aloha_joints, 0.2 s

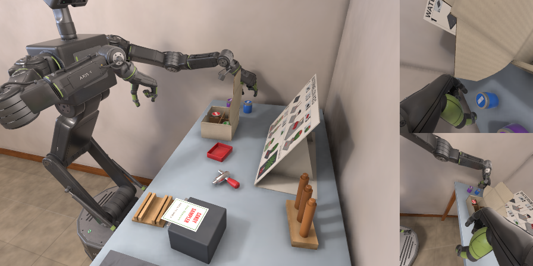R joints 87 52 -73 119 96 -66 12, 400 -89 216, -12 7 -99, 52 85 0, 31, tips 16 15 124, 15 78 125, 7 44 75, -10 40 66, -22 40 59. L joints 68 25 -44 46 29 -63 -5, 723 350 102, 6 40 -92, -98 17 1, 32, tips 15 -14 124, 15 -79 125, 6 -43 74, -10 -40 66, -21 -39 60. Torso joints 448. Base. Camera 896 -824 571, -31 80 -51, 94 33 -5
[1.194, 0.431, -0.773, 0.810, 0.509, -1.095, -0.082, 0.33, 0.015, -0.014, 0.124, 0.015, -0.079, 0.125, 0.006, -0.043, 0.074, -0.010, -0.040, 0.066, -0.021, -0.039, 0.060, 1.516, 0.902, -1.283, 2.079, 1.680, -1.145, 0.202, 0.33, 0.016, 0.015, 0.124, 0.015, 0.078, 0.125, 0.007, 0.044, 0.075, -0.010, 0.040, 0.066, -0.022, 0.040, 0.059, 0.448, 0.000, 0.000, 0.000]

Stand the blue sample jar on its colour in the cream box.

[1.189, 0.430, -0.775, 0.809, 0.505, -1.082, -0.089, 0.33, 0.015, -0.014, 0.124, 0.015, -0.078, 0.125, 0.006, -0.043, 0.074, -0.010, -0.041, 0.066, -0.021, -0.039, 0.060, 1.516, 0.903, -1.282, 2.080, 1.680, -1.145, 0.203, 0.32, 0.016, 0.014, 0.124, 0.015, 0.078, 0.126, 0.007, 0.044, 0.074, -0.010, 0.040, 0.066, -0.021, 0.040, 0.059, 0.448, 0.000, 0.000, 0.000]
